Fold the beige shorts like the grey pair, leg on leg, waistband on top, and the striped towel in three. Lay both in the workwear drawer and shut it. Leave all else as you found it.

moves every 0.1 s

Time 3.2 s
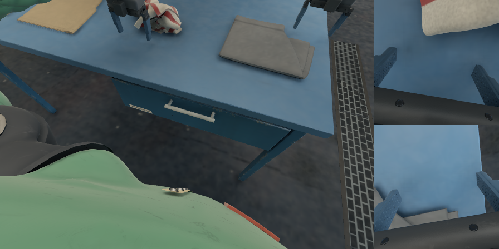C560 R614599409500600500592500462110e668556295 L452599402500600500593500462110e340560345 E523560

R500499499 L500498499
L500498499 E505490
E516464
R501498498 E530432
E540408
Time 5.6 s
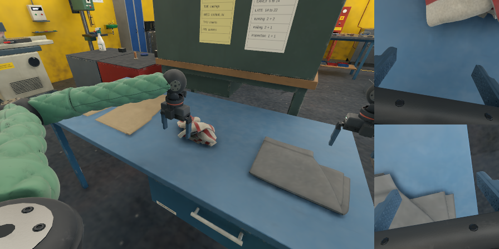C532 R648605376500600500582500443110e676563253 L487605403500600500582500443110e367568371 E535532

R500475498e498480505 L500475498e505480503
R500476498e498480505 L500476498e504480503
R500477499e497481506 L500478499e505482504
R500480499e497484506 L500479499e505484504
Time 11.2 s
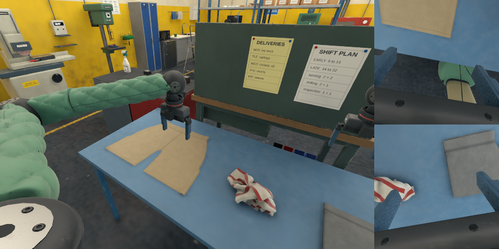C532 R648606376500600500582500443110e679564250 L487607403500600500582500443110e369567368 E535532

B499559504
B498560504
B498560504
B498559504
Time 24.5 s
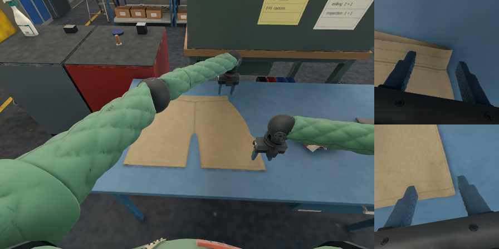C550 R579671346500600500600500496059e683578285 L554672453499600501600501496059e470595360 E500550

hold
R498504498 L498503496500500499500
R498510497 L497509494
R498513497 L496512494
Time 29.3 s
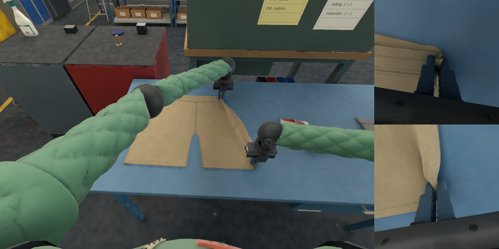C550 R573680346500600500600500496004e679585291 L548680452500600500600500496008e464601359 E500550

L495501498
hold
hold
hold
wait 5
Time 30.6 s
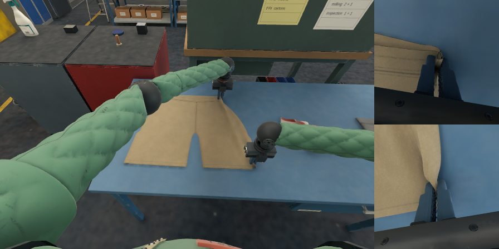C550 R572680346500600500600500497004e679586292 L548679452500600500600499496008e462598361 E500550

R498490498 L497495499501500499500
R498483499499500498500 L497490499
R497477499499500497500 L497485498500500498500
R494471498500500497500 L497482498500500497500
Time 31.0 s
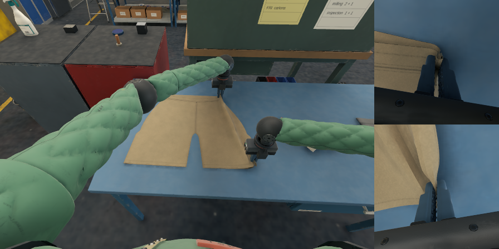C550 R571672345503600500600497496004e679584292 L547676451503600500600497496007e458597361 E500550

R493469498500500497500 L495481498500500496500
R490466499500500496500 L494479499500500496500
R487465500499500496500e491493520 L492478499500500496500
R483465500499500496500e489493524 L491479500500500496500
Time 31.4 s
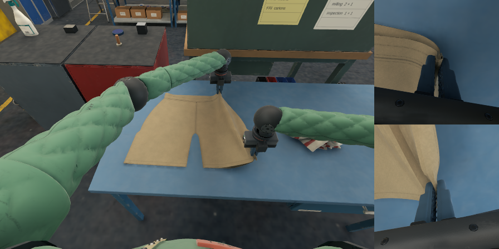C550 R567659345508600499600492496004e677582297 L544668452508600500600492496007e450596363 E500550

R481465500500500496500 L489479500500500496500
R479468499500500496500 L488480499499500496500
R477468500500500496500 L486480499499500496500e491495502
R474470500499500495500 L485481500500500496500
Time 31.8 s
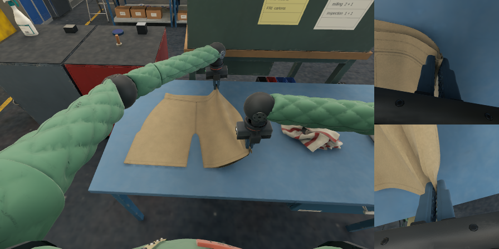C550 R559645345514599500599486496004e671580308 L540660452514599500599486496007e441595363 E500550

R472471500499500495500 L484482500500500496500
R468472500499500496500 L482483500500500496500
R467474500500500496500e470497538 L481484499500500496500
R466476500500500496500e466492540 L480486499500500496500
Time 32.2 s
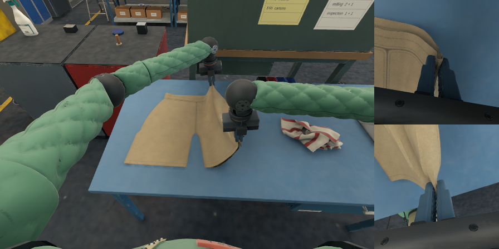C550 R546634346520598499598480496004e660579323 L532654452519598500598481496007e431594363 E500550

R464478500500500496500e465482542 L479486500500500496500
R463481500499500496500e463470543 L479488500500500496500
R461482501499500496500e458460544 L478489500499500496500
R459483501500500496500e453459542 L477490499499500495500
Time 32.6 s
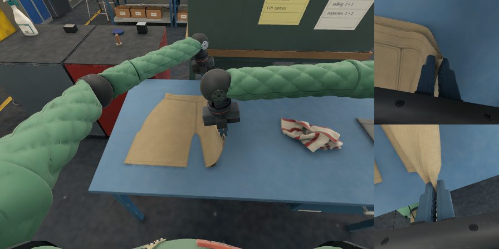C550 R531627346525597499597475496004e643567342 L524649452525597499597475497007e422594362 E500550

R459486500500500496500e452466537 L476491500500500495500
R458488500500500496500e449468534 L475492500500500496500
R457491500499500496500e449477531 L476493500500500496500
R457494501499500497500e448478527 L475495500500500496500e486503496
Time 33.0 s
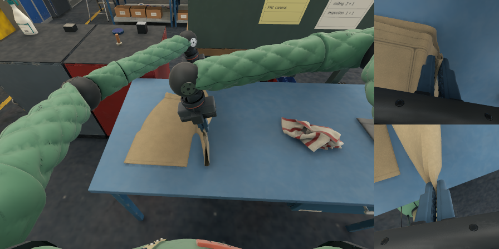C550 R513622347531595498595469496004e622552357 L515646452531595499595469497007e412594360 E500550

R458497501500500497500e447478523 L476497500500500496500
R458498501500500496500e447486521 L476496500500500496500
R457502499500500496500e447502518 L475501499500500496500
R457503501500500497500e448493515 L476501500500500496500
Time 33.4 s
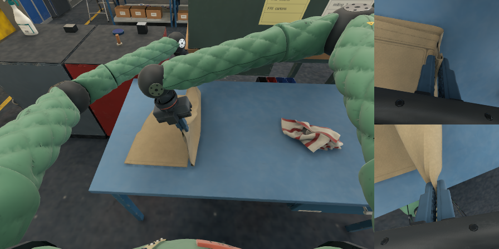C550 R496623347537593498593463496004e600546365 L505646453536593499593464496007e403596357 E500550

R458505501500500497500e445484512 L476503500499500496500
R460507501500500496500e447491511 L478501500500500496500
R461512499500500496500e452509509 L478507499500500496500
R462512500500500497500e453513506 L480504501500500496500
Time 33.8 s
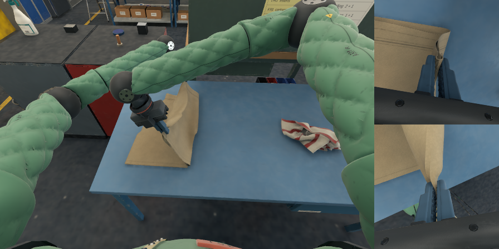C550 R479629348542591498591458496004e577544370 L495650453542591499591458497007e396600353 E500550

R465516500500499497500 L480510499500500497500
R466517501500499497500 L481508500500500497500
R467518501500500497500 L482507500500500496500
R470521499500500497500 L483511499500500496500
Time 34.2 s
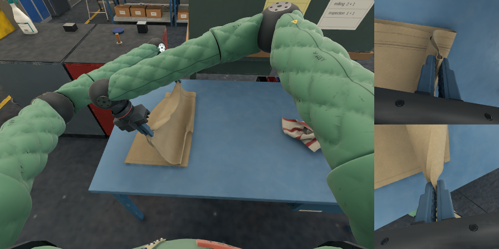C550 R465635348547588498588453496004e559547371 L487653453546589498588453497007e390603349 E500550

R470523499500500496500e456510498 L483513500500500496500
R472525500500500496500e453500496 L485512500500500496500
R474526500500500497500e456504495 L486514500500500496500
R478528500500500497500e464517494 L487516500500499496500e506507499
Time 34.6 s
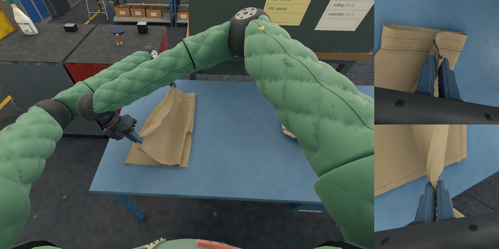C550 R453647349552585497585448496004e541550369 L481661453552586498585448497007e387608346 E500550

R481528500500500497500 L490515500500499496500e505510497
R484527499500500497500 L492514499500500497500e507513498
R488523499500500498500 L494512499500500498500
R492517500500500498500 L496507500500500498500
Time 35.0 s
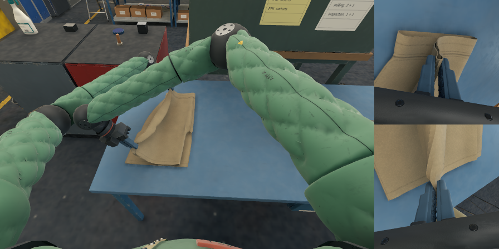C550 R447658349556583497583444496004e530558367 L477666454555583498583445497007e386611343 E500550

R495513499 L497506499500500498500
R497507498 L499503499
hold
hold
hold
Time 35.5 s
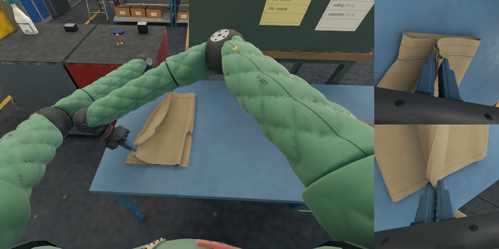C550 R445661349556583497582444496004e528561366 L476668454557582498582443497007e386613342 E500550

L501498499
hold
R502499498 L501496498
L502496498
hold
